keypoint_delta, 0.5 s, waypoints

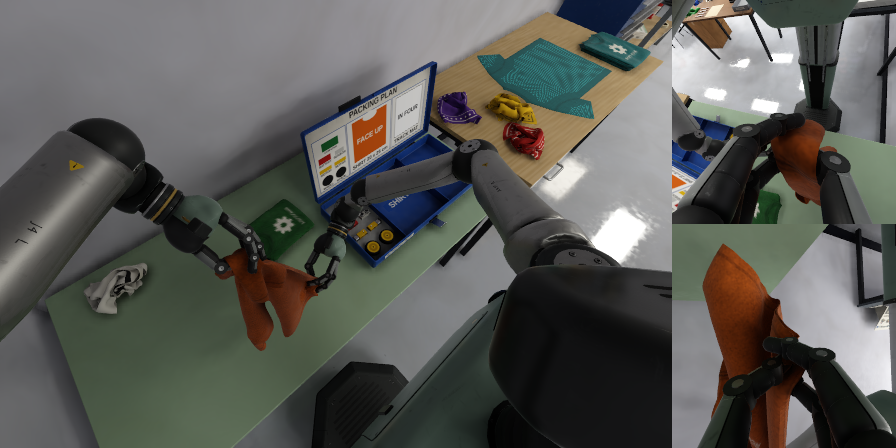R -39 804 297, -39 34 -85, 91 0 -42, 0, tips 0 0 144, 23 -12 140, 0 17 150, -23 -7 141. L -133 482 222, 69 69 -21, -55 31 -77, 0, tips 0 0 141, 23 12 140, 0 -11 151, -23 11 140. Base. Camera 1053, 2 85 52, 100 -3 0

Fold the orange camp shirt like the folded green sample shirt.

R527470507490526520488527517t500521486i500500500m500476490r500499499 L485508471505503530499503533t500486491i500501500m500525489r500501499 B500500500
